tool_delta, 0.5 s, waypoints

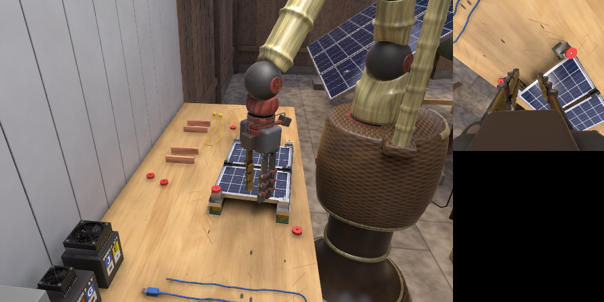R 75 475 684, -1 100 0, -64 -1 77, 43. Base. Camera 584, 0 47 88, 100 1 0

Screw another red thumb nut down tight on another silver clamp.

R454402517501500417500 B500501500
